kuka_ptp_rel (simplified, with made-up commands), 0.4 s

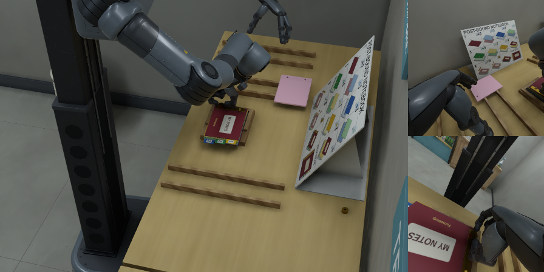R joints 51 21 -83 91 90 -74 -91, 322 55 45, 2 0 -100, -96 28 -2, 8, tips 17 29 107, 25 62 109, 6 44 74, -13 40 67. L joints -16 67 -8 118 84 -43 6, 436 298 158, -17 -45 -88, -96 27 5, 96, tips 17 12 122, 29 -105 124, 6 -107 125, -18 -107 121. Torso joints 850. Base. Camera 552 -1443 1288, -14 73 -67, 98 17 -2

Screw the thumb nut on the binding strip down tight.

R: PTP_REL {A1 4.46, A2 -7.67, A3 -3.91, A4 -6.34, A5 0.56, A6 -11.26, A7 -18.54}
R: GRIP(0.0)
R: SET_thumb({thumb_x 0.7, thumb_y 5.9, thumb_z -1.7})
R: SET_index({index_x -1.5, index_y -5.6, index_z -1.6})
R: SET_middle({middle_x 0.0, middle_y 0.1, middle_z -4.4})
R: SET_ring({ring_x 0.1, ring_y -0.2, ring_z -5.1})
L: PTP_REL {A1 0.31, A2 -0.04, A3 -0.30, A4 0.01, A5 -0.35, A6 -0.04, A7 0.37}
